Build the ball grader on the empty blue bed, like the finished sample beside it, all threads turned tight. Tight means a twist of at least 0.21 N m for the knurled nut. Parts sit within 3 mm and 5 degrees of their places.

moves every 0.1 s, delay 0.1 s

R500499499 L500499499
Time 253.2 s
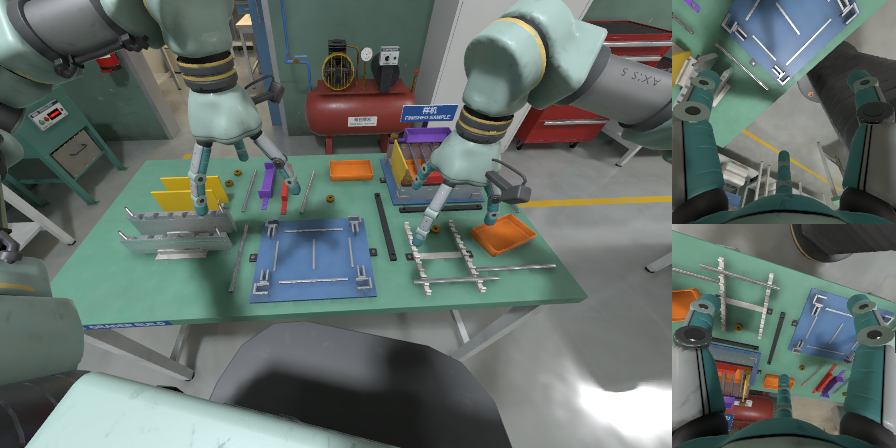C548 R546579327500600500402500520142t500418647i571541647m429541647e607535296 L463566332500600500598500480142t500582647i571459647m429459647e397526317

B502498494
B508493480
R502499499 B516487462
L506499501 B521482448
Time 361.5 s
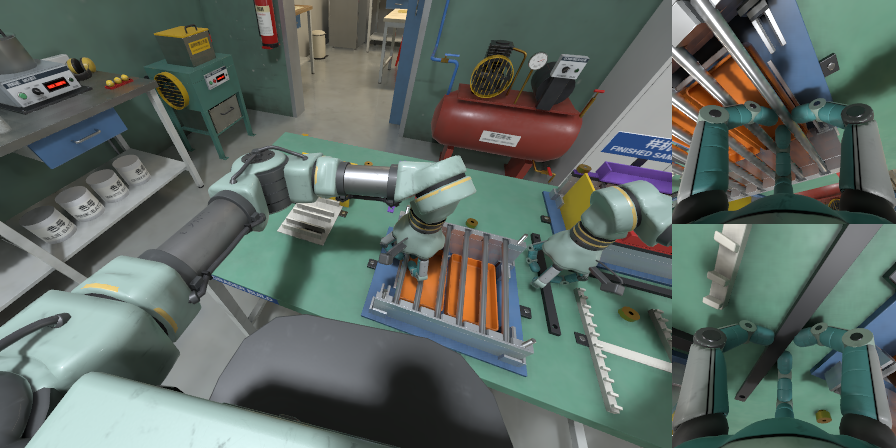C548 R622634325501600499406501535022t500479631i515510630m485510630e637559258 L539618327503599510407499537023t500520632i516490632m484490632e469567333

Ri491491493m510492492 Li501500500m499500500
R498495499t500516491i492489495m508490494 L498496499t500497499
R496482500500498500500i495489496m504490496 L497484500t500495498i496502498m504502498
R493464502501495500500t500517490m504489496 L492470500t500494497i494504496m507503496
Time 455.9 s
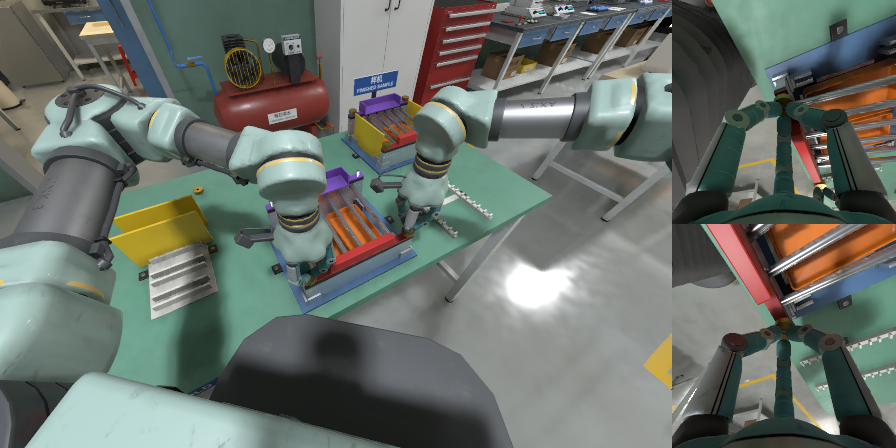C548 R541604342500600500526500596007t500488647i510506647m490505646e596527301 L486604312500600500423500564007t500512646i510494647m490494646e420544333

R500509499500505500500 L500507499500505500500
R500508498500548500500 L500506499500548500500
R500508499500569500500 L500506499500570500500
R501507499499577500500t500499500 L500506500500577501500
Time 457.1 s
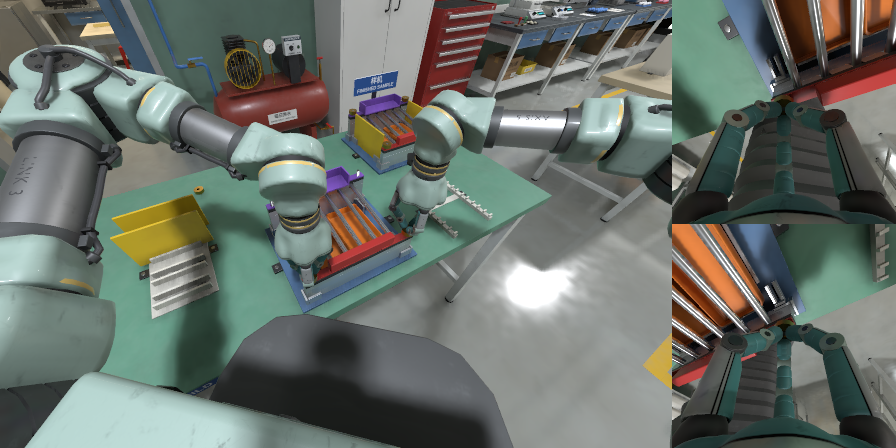C548 R541605343500600501575500434006t500489646i510505646m491505646e598536303 L486605313500600500592500540006t500511646i510494647m490494646e421530331

R501507498499580501500t500497502i500501501m498501502 L501506499500580500500
R501507498499579500500 L501506499500580500500e506486498
R501507498499579500500 L501506499500580500500
R501507498499580500500 L501506499500580500500t500503501i501502501m499500501
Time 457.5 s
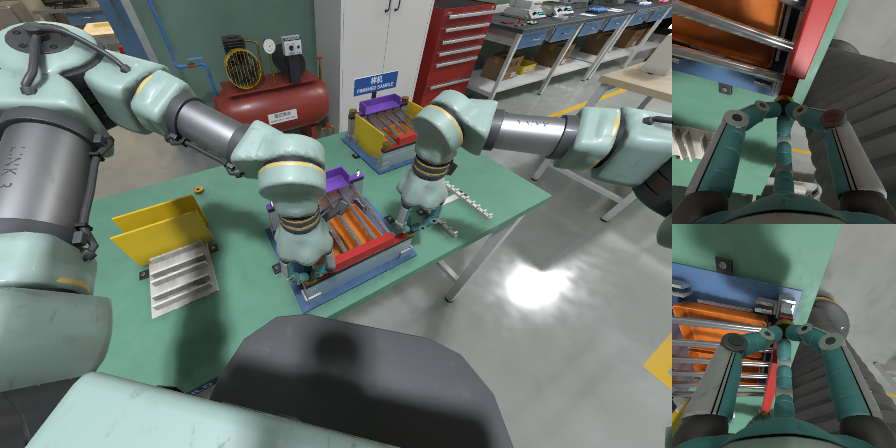C548 R541605343500600501495501400005t500489646i510505646m491505646e599541303 L487605313500600501589500454006t500510646i510493647m490494646e422525330

R501507498499580500500i499502501m497502501 L501506499500579500500
R501507498499580500500 L501506499500579501500
R501507498499580500500m496502501 L501506499499580501500m500499501
R500507498499580501500i499503501 L500506499499580501500
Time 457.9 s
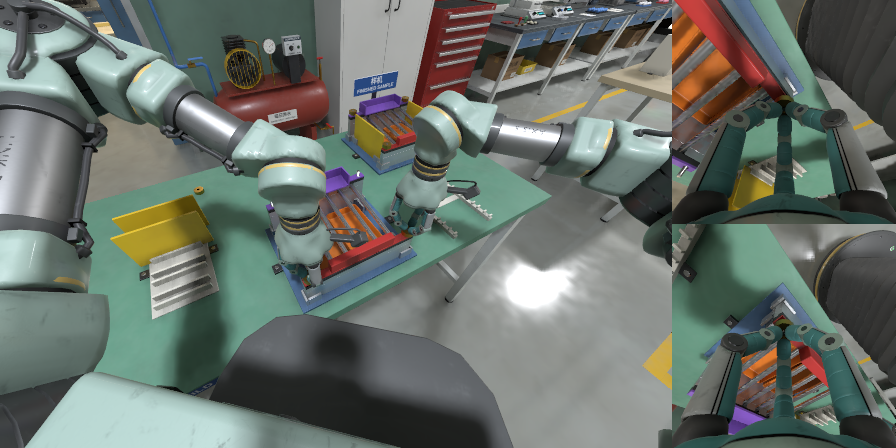C548 R541606343500600501419501441006t500489647i510505646m490505646e600545304 L487605313500600501520501402006t500511646i509494647m490495647e424520329

R500507498500579501500m497502502 L500506499499580500500i503502501
R500507498500579501500e499528501 L500506498499580500500e506490497
R500507498499579500500t500497501 L500506498499579500500e507490497
R500507498499562500500i500504501 L500506498500562500500m500497501
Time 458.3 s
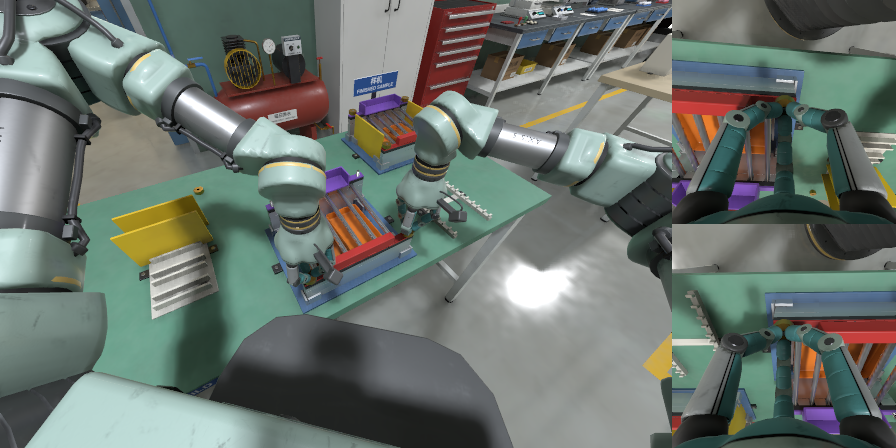C548 R541605343500600501403500526006t500489647i510505646m490505647e600552304 L487605313500600501436500423006t500512646i509494646m490496646e425516327

R500507499499538500500 L500506498500538500500i504502501
hold
Rt500497502 Lm500496501
Ri501505502m498503502 Li504501501
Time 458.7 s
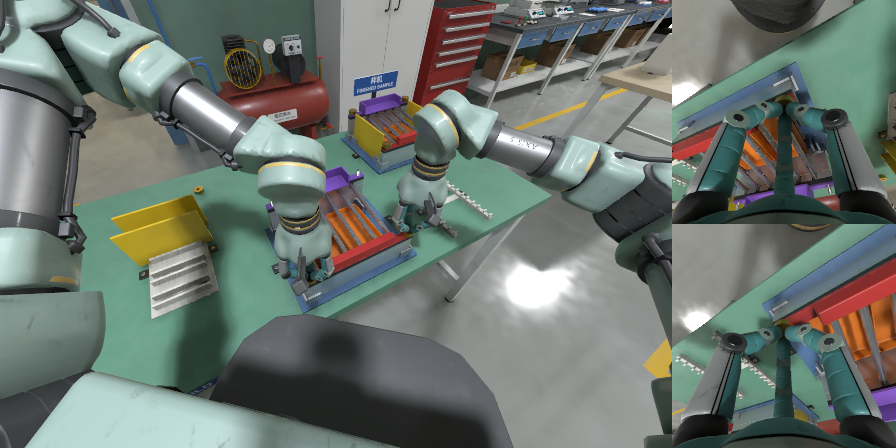C548 R541605343500600501417500555006t500488646i509505646m490505647e599554304 L487605313500600501415501447006t500512646i509495646m490495646e426514327

Lt500502502
R500504498499494500500 L500503499499494500500
R500494498499473500500 L500493499499473500500m500496501
R500487498499451500500i502504501 L500487499499450500500
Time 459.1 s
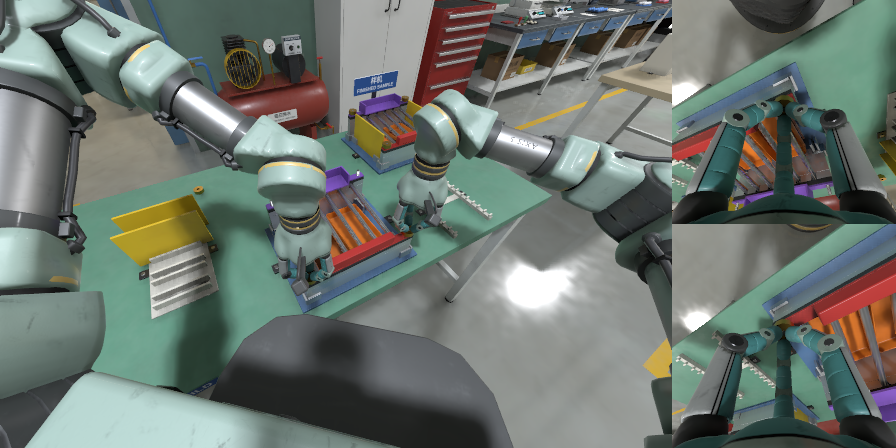C548 R541605343500600500412500548007t500488647i509507647m489505647e599553304 L486605313500600500420500440008t500511647i512496647m490493647e426514327

R501491498500435500500m499503501 L500491499500435500500i501499500m500499500
R500497498500428500500t500501499i501498499m501499499 L499498498500428500500t500499499i498499500m500502500
R500502497500426500500t500502498i500497499 L499503497500427500500e497512505
R500502499500426500500 L500503498500426500500i498499500
